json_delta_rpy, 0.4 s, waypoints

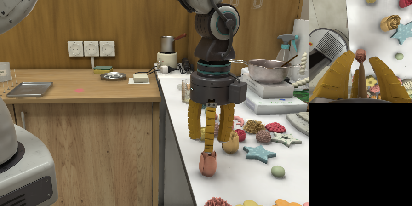R 435 -211 78, 1 -1 -100, 87 -49 1, 45. Camera -61 -494 360, 71 62 -33, 66 -75 1

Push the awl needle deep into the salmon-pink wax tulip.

{"arm": {"position": {"x": -1.2, "y": 0.5, "z": -7.8}, "rotation": {"roll": 0.3, "pitch": 0.1, "yaw": 0.0}, "grip": 0.43}}
